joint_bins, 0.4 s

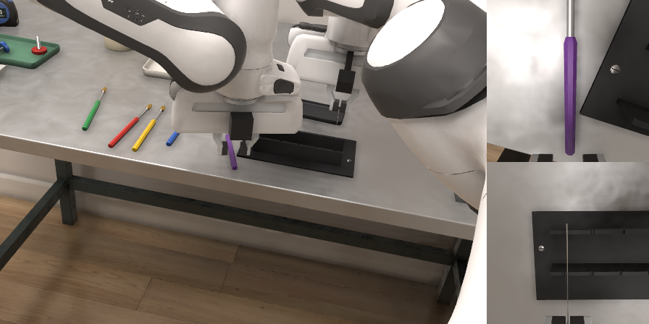R joints -4 69 44 41 -39 88 -161, 806 -187 84, -15 -1 -99, -8 100 0, 3. L joints 3 59 44 75 -42 63 78, 676 -44 36, 0 1 -100, 42 -91 -1, 22. Camera -57 -245 516, 81 20 -56, 29 -95 8

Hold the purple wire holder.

124 126 128 130 129 128 125 20 130 134 124 127 126 121 130 70
